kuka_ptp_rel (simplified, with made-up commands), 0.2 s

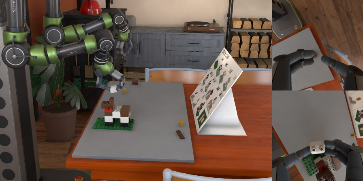R joints -14 -12 116 21 -112 31, 402 -99 123, 42 13 -90, 88 -29 37, 26, tips 0 -22 128, 12 22 130, -12 22 130. L joints 23 -12 121 -23 -77 -145, 389 397 162, 0 -1 -100, 51 86 -1, 16, tips 0 17 129, 12 -16 131, -12 -16 131. Torso joints 692. Base. Camera 606 -1503 610, -8 94 -33, 100 8 0

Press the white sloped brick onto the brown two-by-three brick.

R: PTP_REL {A1 6.81, A2 -0.28, A3 1.50, A4 7.85, A5 -0.21, A6 15.02}
R: GRIP(11.3)
R: SET_thumb({thumb_x 0.0, thumb_y 0.0, thumb_z 1.2})
R: SET_middle({middle_x 0.0, middle_y -0.2, middle_z -1.0})
L: GRIP(15.9)
